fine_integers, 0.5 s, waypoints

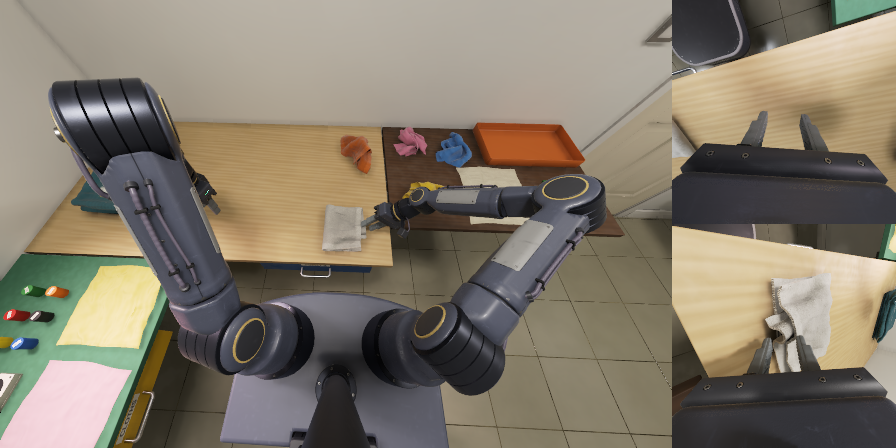R 454 -95 813, 0 66 -75, 0 75 66, 34. L 421 428 942, 0 0 -100, 33 94 0, 46. Base. Head 3 60. Camera 40 3 1545, 49 3 -87, 5 -100 0
45350,-9518,81268,-46,29394,11070,3445,42106,42791,94161,5294,30945,-9,4625,0,0,0,512,10524

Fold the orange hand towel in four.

44428,-11067,82768,-20,30104,9094,3682,42107,42816,94155,5421,30923,11,4625,-2,-7,-1,542,10516
